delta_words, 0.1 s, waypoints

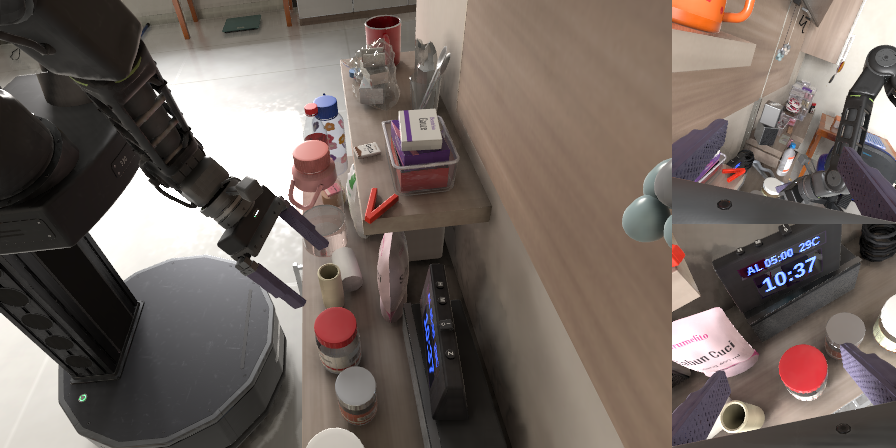R -99 535 449, 60 78 -16, -28 1 -96, 110. L -129 147 802, 27 13 -95, -95 -11 -29, 110. Camera 766, -7 70 71, 99 10 0

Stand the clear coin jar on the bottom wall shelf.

R left 11 down 51 away 1 tipnear 1 cw 7 tipright 1 L right 0 tipaway 0
